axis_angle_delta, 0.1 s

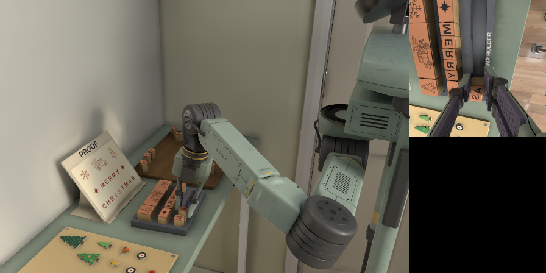R 565 196 52, 17 3 -99, -97 -17 -17, 21. Base. Camera 170 936 633, 38 -82 -42, -91 -42 0

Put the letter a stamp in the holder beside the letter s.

position: 0.2 0.1 -0.5; rotation: -0.16 0.98 -0.14 3.7; gripper: 0.0
